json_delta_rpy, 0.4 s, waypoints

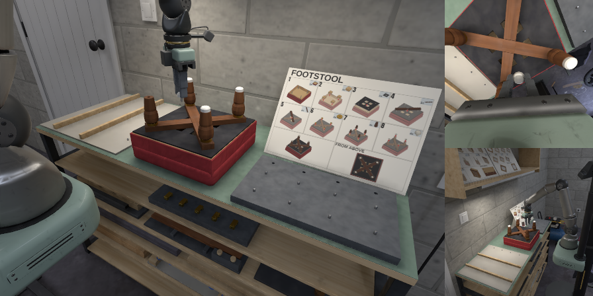R 464 -55 229, 0 0 -100, -49 -87 0, 24. Base. Camera -91 -503 457, 75 42 -51, 50 -87 2

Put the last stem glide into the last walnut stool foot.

{"arm": {"position": {"x": -29.0, "y": 79.9, "z": 20.8}, "rotation": {"roll": 0.2, "pitch": 0.2, "yaw": 0.1}, "grip": 0.00}}
